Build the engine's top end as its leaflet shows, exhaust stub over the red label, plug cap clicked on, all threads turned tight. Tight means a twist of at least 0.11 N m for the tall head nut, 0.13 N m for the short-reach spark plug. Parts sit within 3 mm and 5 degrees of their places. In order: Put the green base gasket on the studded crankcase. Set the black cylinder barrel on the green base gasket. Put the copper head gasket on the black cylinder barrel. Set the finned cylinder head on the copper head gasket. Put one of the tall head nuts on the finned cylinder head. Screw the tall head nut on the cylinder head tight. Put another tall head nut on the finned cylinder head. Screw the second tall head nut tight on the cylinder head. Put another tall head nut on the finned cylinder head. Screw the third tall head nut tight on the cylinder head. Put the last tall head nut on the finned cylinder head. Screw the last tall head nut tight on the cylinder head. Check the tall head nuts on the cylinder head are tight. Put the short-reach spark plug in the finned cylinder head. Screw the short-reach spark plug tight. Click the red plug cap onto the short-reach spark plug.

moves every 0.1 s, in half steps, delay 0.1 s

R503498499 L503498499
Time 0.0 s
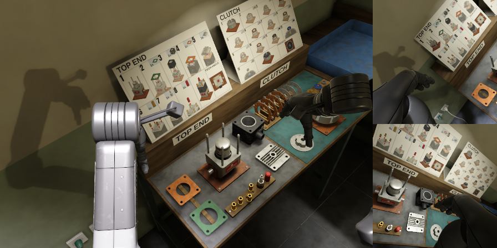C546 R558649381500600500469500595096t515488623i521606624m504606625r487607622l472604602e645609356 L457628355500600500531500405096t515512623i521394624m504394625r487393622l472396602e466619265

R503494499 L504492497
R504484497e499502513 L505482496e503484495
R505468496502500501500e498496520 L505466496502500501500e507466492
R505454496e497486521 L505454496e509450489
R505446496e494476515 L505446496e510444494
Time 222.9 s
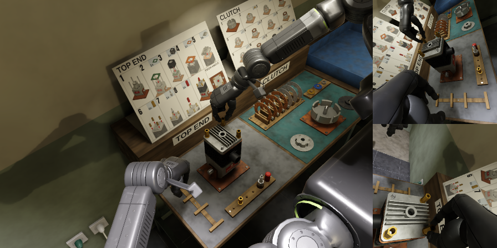C546 R512675421500600500400500491001t514536624i516559625m506545563r490542556l478542551e602587430 L477673355501600500463500407013t515473624i515433626m507457574r490460566l479461560e457625257

R503498500500534500500e461446446
R503498500500532500500e476468466
R503498500500532500500e484482478
R504498498500532500500e491492488
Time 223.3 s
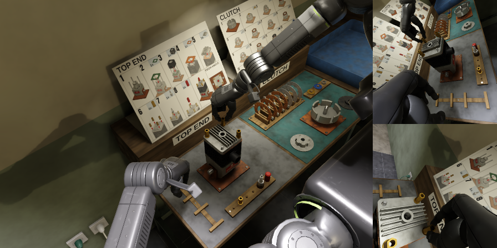C546 R512675421500600500401500512001t515536624i516559625m506545563r490543556l478542551e596576421 L477673355501600500463500407013t515473624i515433626m507457574r490460566l479461560e457625257

R504498498498546499500e501512511
R504498498500570500500e502530527
R503498500500592500500e486538527
R501498498502610501500e463552524
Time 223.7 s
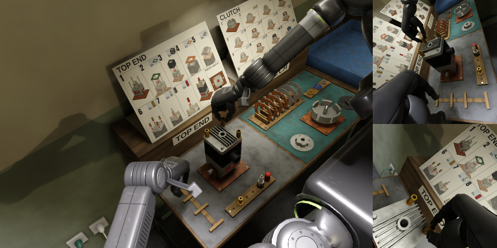C546 R512675421501600500411501546001t515536624i516559626m506545563r490543556l478542551e595577422 L477673355501600500462500407013t515473624i515433626m507457574r490460566l479461560e457624257

R501498498502618501500e442562518
R500498497502624501500e431578517
R501498498499626502500e423588511
R501498498499626502500e418576494
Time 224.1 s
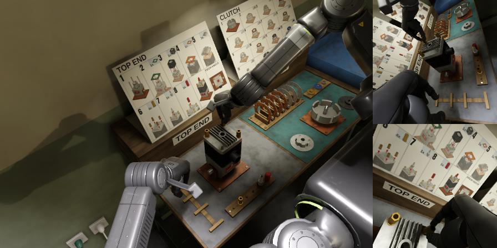C546 R512675421500600500468500595001t515536624i516559625m506545563r490543556l478542551e586588426 L477673355500600500462500407013t515473624i515433626m507457574r490460566l479461560e457625257

R501498498498626499500
R501498498498626499500e418530456
R501498498498622499500
R500496497500604500500
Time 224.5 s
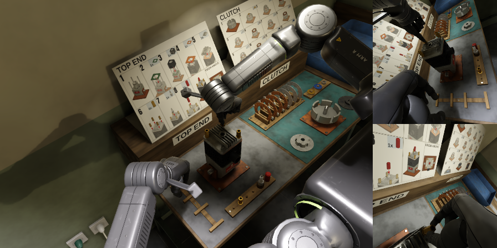C546 R512675421500600500546500589001t515536624i516558625m506545563r490543556l478542551e572600423 L477673355501600500463500407013t515473624i515433626m507457574r490460566l479461560e457624257

R501498498500578500500e466544488
R501498498500544500500
R503498500497520500500
hold
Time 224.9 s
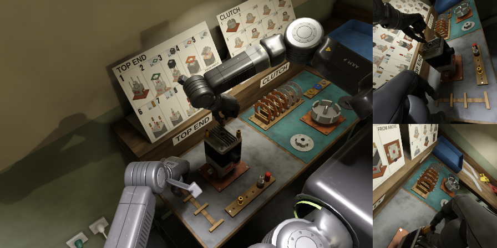C546 R512675420500600501580499560001t515536624i516559626m506545563r490543556l478542551e565606419 L477673355500600500462500407013t515473624i515433626m507457574r490460566l479461560e457624257

hold
hold
hold
R500498500500496500500t502512496i502488495
R500498500500492500500t501504499i501496499
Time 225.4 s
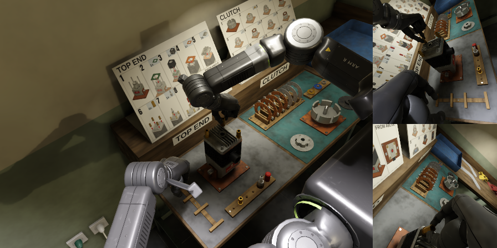C546 R512675420500600500581500559001t515536624i516559626m506545563r490543556l478542551e564606419 L477673355501600500462500407013t515473624i515433626m507457574r490460566l479461560e457624257

R503498500500480500500t500499500i500501500e504480495
R503496500499462502500t500498500i500501500
R503498502500426500500t500498500i500501500e529458508
R505498504500396500500t500498500i499501500e551470529
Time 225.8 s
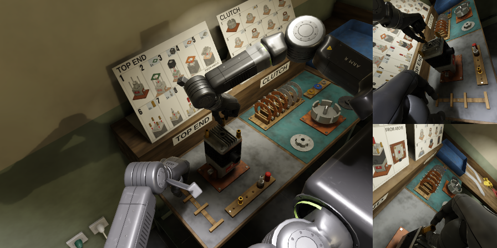C546 R512675420500600500573500568004t515535624i516561626m506545563r490543556l478542551e565604419 L477673355501600500463500407013t515473624i515433626m507457574r490460566l479461560e457625257

R506498502500376500500t500497500i499503500
R506496502499372502500t500497500
R503496502499372502500e591480546
R503498502500372500500m500500502r500499502l500499501
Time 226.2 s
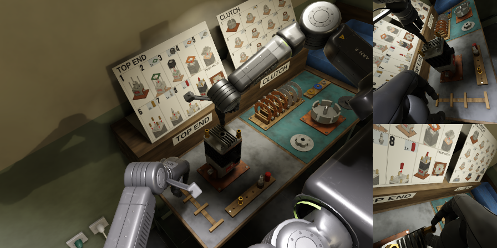C546 R512675421500600500508500600008t515531624i515564626m506545563r490543556l478542551e577598426 L477673355501600500463500407013t515473624i515433626m507457574r490460566l479461560e457624257

R503498500500372500500t500499500m500498506r500496503l500500503e607498545
R503500500500372500500m500499504r500499505l500499504
R502498501499382502500m500498505r500499504e594514533
R502498501499394502500m500498504r500500506l501498505
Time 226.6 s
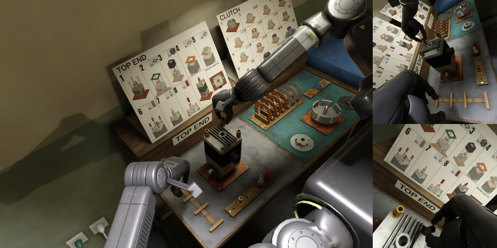C546 R512675421501600500432501573009t515530624i515565626m507544567r490540559l478541554e596598435 L477673355501600500463500407013t515473624i515433626m507457574r490460566l479461560e457625257

R500498503499406502500r500499505l501498503
R500498503499416502500m500500502r500500504l501499503
R500498503499422502500m500501502
R500498503499426502500l500500501e518558519
